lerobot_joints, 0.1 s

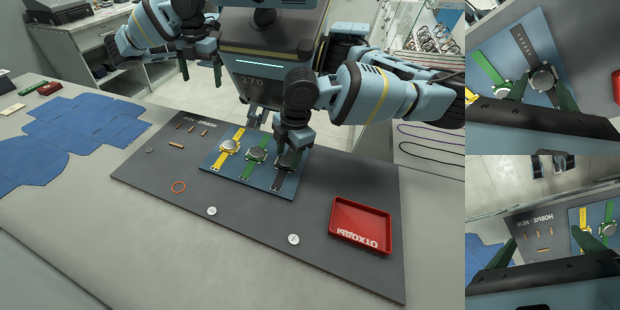R joints 128 31 -57 126 -63 115 -78, 342 -129 180, 0 0 -100, 0 100 0, 110. L joints 129 47 -86 120 -82 95 -146, 442 193 54, 0 0 -100, 62 78 0, 55. Torso joints 327. Base. Camera 869 262 493, -61 -35 -71, -45 89 -5
{"right_j1.pos": 128.2, "right_j2.pos": 30.9, "right_j3.pos": -57.2, "right_j4.pos": 125.6, "right_j5.pos": -63.2, "right_j6.pos": 115.1, "right_j7.pos": -77.9, "right_grip.pos": 100, "left_j1.pos": 129.1, "left_j2.pos": 47.4, "left_j3.pos": -86.3, "left_j4.pos": 119.8, "left_j5.pos": -81.9, "left_j6.pos": 94.9, "left_j7.pos": -145.5, "left_grip.pos": 50, "t1.pos": 326.9, "forward.pos": 0.0, "left.pos": 0.0, "turn_left.pos": 0.0}

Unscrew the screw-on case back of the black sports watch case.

{"right_j1.pos": 128.2, "right_j2.pos": 30.9, "right_j3.pos": -57.2, "right_j4.pos": 125.6, "right_j5.pos": -63.2, "right_j6.pos": 115.1, "right_j7.pos": -77.8, "right_grip.pos": 100, "left_j1.pos": 128.5, "left_j2.pos": 47.5, "left_j3.pos": -86.5, "left_j4.pos": 120.0, "left_j5.pos": -82.6, "left_j6.pos": 94.5, "left_j7.pos": -145.5, "left_grip.pos": 50, "t1.pos": 326.9, "forward.pos": -0.3, "left.pos": 0.2, "turn_left.pos": 0.0}
